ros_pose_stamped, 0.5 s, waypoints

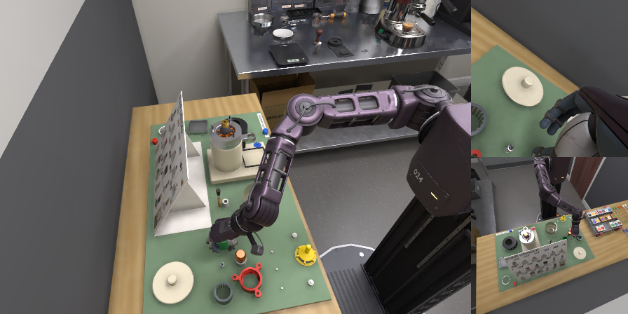R 622 -19 926, -1 0 -100, 97 -23 -1, 21, tips 12 22 105, 20 56 106, 6 57 106, -8 33 56, -18 33 50. Base. Camera 635 340 1665, -10 -68 -73, -99 17 -2
pose: {position: {x: 0.6223, y: -0.0185, z: 0.9259}, orientation: {x: -0.785, y: -0.620, z: 0.003, w: 0.001}}
gripper: {position: 0.0214}
thumb: {thumb_x: 0.0123, thumb_y: 0.0223, thumb_z: 0.1046}
index: {index_x: 0.0196, index_y: 0.0561, index_z: 0.1056}
middle: {middle_x: 0.0058, middle_y: 0.0566, middle_z: 0.1058}
ring: {ring_x: -0.0079, ring_y: 0.0334, ring_z: 0.0556}
little: {little_x: -0.0178, little_y: 0.0327, little_z: 0.0504}
base: {forward: 0.0000, left: 0.0000, turn_left: 0.000}

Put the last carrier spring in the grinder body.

pose: {position: {x: 0.6299, y: -0.0091, z: 0.8829}, orientation: {x: -0.793, y: -0.610, z: 0.002, w: -0.004}}
gripper: {position: 0.0213}
thumb: {thumb_x: 0.0128, thumb_y: 0.0230, thumb_z: 0.1043}
middle: {middle_x: 0.0058, middle_y: 0.0567, middle_z: 0.1058}
little: {little_x: -0.0173, little_y: 0.0326, little_z: 0.0500}
